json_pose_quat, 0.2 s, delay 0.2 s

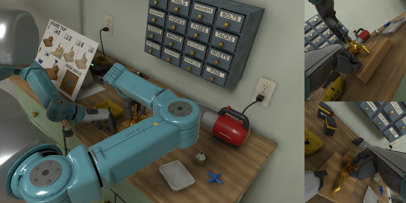R 519 -57 138, -1 1 -100, 99 -13 -1, 16, tips 15 31 124, 23 61 125, 6 64 125. L 462 8 49, 42 -24 -87, -75 45 -48, 0, tips 16 -48 121, 25 -51 126, 6 -51 125. Base. Camera -94 -546 713, 69 47 -55, 61 -78 11
{"right": {"position": [0.519, -0.057, 0.138], "rotation": [0.007, -0.750, -0.661, -0.002], "gripper": 0.016, "thumb": [0.015, 0.031, 0.124], "index": [0.023, 0.061, 0.125], "middle": [0.006, 0.064, 0.125]}, "left": {"position": [0.462, 0.008, 0.049], "rotation": [0.126, -0.480, 0.841, -0.216], "gripper": 0.000, "thumb": [0.016, -0.048, 0.121], "index": [0.025, -0.051, 0.126], "middle": [0.006, -0.051, 0.125]}, "base": [0.000, 0.000, 0.000]}

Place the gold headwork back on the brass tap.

{"right": {"position": [0.521, -0.060, 0.135], "rotation": [0.001, -0.965, -0.262, 0.003], "gripper": 0.001, "thumb": [0.015, 0.048, 0.119], "index": [0.022, 0.055, 0.123], "middle": [0.006, 0.054, 0.122]}, "left": {"position": [0.462, 0.009, 0.041], "rotation": [0.121, -0.482, 0.842, -0.210], "thumb": [0.017, -0.058, 0.117], "index": [0.022, -0.041, 0.122], "middle": [0.005, -0.042, 0.121]}}
